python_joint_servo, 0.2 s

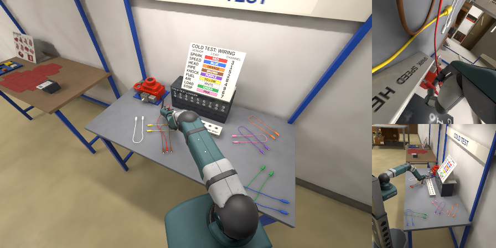R joints -7 81 63 -43 -81, 864 64 77, 83 -50 -25, 52 86 0, 2, tips 21 33 107, 19 55 109, 6 45 63. Torso joints 747. Base. Head -15 49. Camera 16 153 856, 64 -17 -75, -26 -97 0
arm.servo_j([-0.117, 1.409, 1.101, -0.743, -1.415])
arm.gripper.move(0.002)
arm.move_thumb(0.021, 0.033, 0.107)
arm.move_index(0.019, 0.055, 0.109)
arm.move_middle(0.006, 0.045, 0.063)
torso.move(0.747)
base.move(0.000, 0.000, 0.000)
head.move(-0.259, 0.854)

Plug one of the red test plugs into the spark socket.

arm.servo_j([-0.116, 1.439, 1.068, -0.792, -1.427])
arm.gripper.move(0.000)
arm.move_thumb(0.019, 0.045, 0.100)
arm.move_index(0.021, 0.041, 0.101)
arm.move_middle(0.006, 0.045, 0.062)
head.move(-0.260, 0.855)
